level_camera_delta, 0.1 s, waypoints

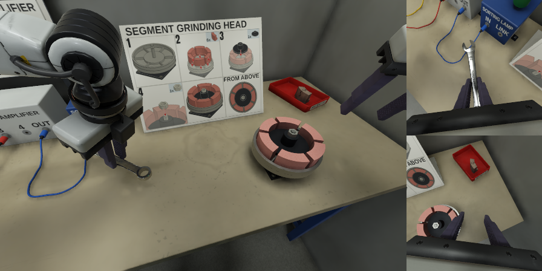R 347 216 286, 10 93 34, 96 0 -28, 60. L -202 309 230, -30 95 14, 42 0 91, 19. Base. Head -3 46. Camera 1227, 0 72 70, 100 0 0

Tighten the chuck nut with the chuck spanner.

R500500500499501500500 L560487487500542500481 B500500500 E495498
